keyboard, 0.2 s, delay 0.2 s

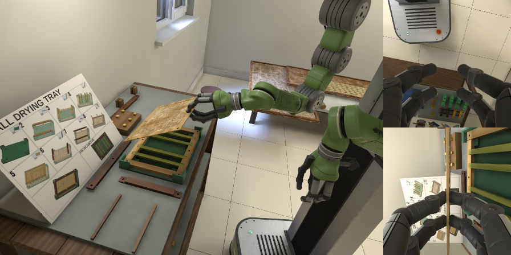R 43 450 773, -87 43 24, 40 90 -16, 0, tips 19 -4 146, 18 7 145, -18 7 145, -18 -5 145. L 399 542 504, 0 100 0, -7 0 -100, 27, tips 18 21 146, 18 -21 146, -18 -22 146, -18 22 146. Base. Camera 665, 5 56 83, 100 -10 0

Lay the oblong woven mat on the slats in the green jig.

R> d1 f5 s1
